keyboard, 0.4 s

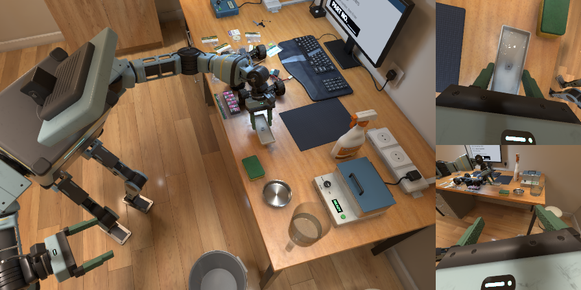R -337 775 219, 80 29 53, 59 -20 -79, 110. L 153 983 744, 11 88 -45, -97 0 -25, 60. Camera 1797, -3 84 55, 100 3 0

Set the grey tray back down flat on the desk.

L> f25 x4
